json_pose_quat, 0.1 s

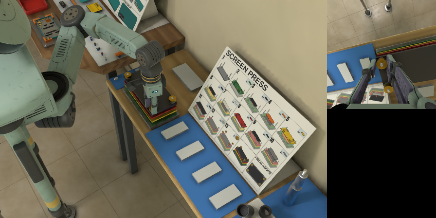R 545 -52 102, 0 0 -100, 24 97 0, 26. Camera 154 -799 1099, 32 55 -77, 86 -51 -1
{"arm": {"position": [0.545, -0.052, 0.102], "rotation": [0.001, 0.119, 0.993, -0.002], "gripper": 0.026}}

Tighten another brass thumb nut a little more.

{"arm": {"position": [0.544, -0.051, 0.102], "rotation": [0.000, 0.298, 0.955, -0.002], "gripper": 0.014}}
